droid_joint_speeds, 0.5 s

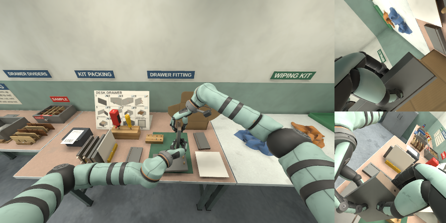R joints 76 38 -52 77 134 -93 -8, 501 -38 250, -18 1 -98, 3 100 1, 13, tips 13 26 105, 17 51 105, 3 52 105. L joints 51 35 -71 118 -8 -58 13, 478 -37 197, 98 -3 -17, 3 100 -3, 9, tips 13 -28 105, 18 -49 106, 3 -50 105. Torso joints 290. Base. Camera 126 3 631, 81 3 -59, 3 -100 0

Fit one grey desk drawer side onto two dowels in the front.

[0.00, 0.00, 0.00, 0.00, 0.00, 0.00, 0.00, 1.00, 0.002, 0.024, -0.007, 0.000, -0.013, -0.005, 0.001, -0.006, -0.003, 0.00, 0.00, 0.00, 0.00, 0.00, 0.00, 0.00, 1.00, 0.002, 0.000, 0.000, 0.000, 0.000, 0.000, 0.000, 0.000, 0.000, 0.000, 0.000, 0.000, 0.000]
